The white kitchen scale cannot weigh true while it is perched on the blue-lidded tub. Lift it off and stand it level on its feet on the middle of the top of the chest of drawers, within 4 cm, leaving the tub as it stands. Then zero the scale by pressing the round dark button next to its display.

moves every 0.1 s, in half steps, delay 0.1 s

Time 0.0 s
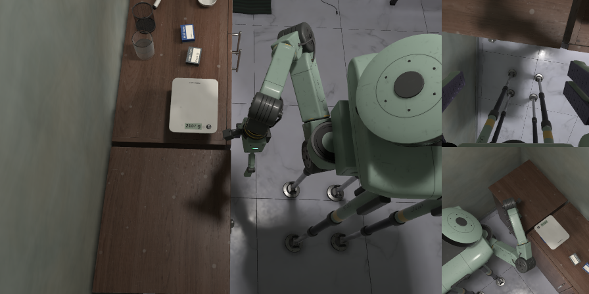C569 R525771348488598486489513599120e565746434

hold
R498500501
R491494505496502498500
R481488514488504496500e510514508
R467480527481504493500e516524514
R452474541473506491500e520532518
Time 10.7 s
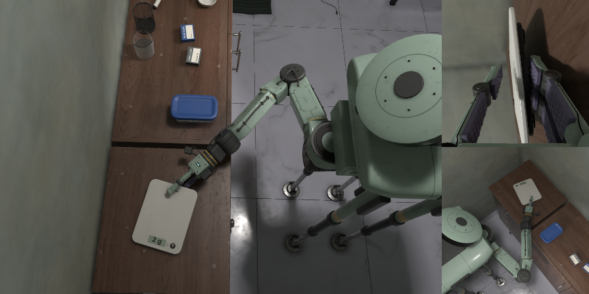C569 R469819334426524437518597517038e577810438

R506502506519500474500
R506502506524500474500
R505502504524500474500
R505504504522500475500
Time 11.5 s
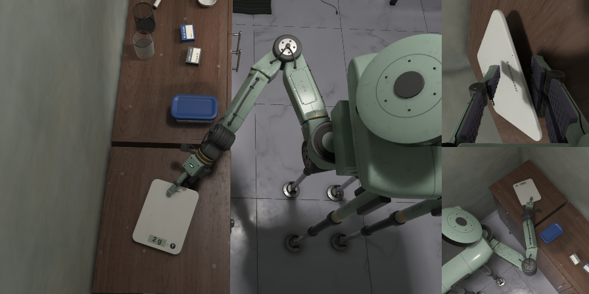C569 R471820336440560448546580539040e562769439

hold
hold
R500504500
R500508500
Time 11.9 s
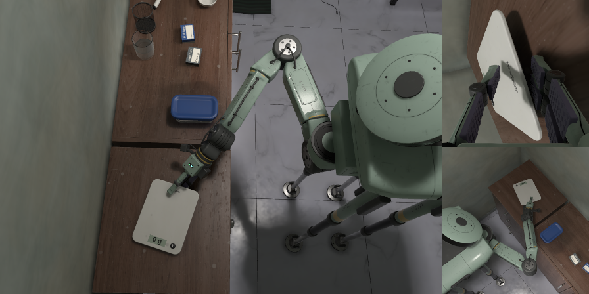C569 R471820336440560448546580539040e562769439

R500510500
R500508500
R500500500
hold
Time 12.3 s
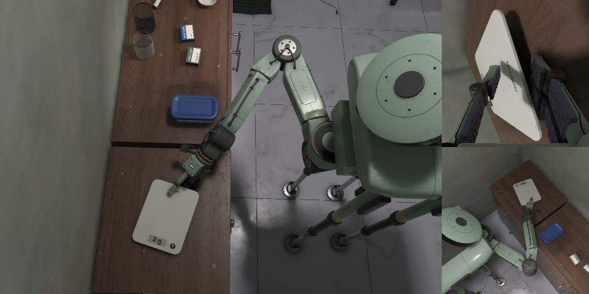C569 R471822336439560448545580539040e562770439

hold
hold
hold
hold
R508500505
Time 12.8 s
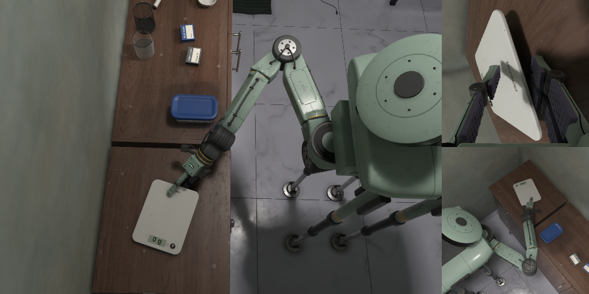C569 R471822336439560448546580539040e562770439

R515498512
R524498520
R530498526
R533498527500500500500
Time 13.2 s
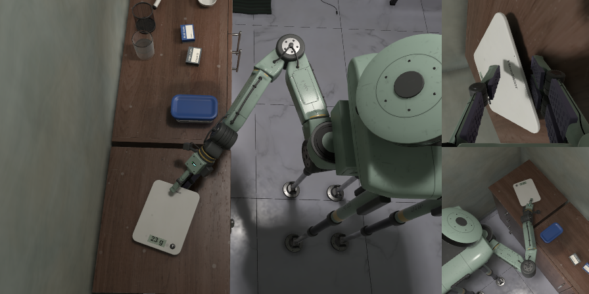C569 R474822338439560448546580539040e566769440

R532500525
R521500515
hold
hold
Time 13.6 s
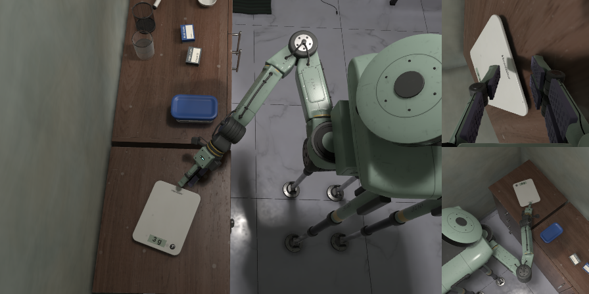C569 R480821343439560448546580539040e576766442

hold
R497488495
R497472488
R494458475503498501500
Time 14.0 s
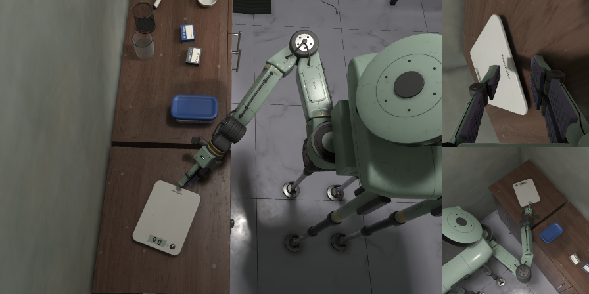C569 R480821343439560448546580539040e575765442

R491456463505496504500
R485470437510492508500
R480486414515488512500
R476496400518488515500
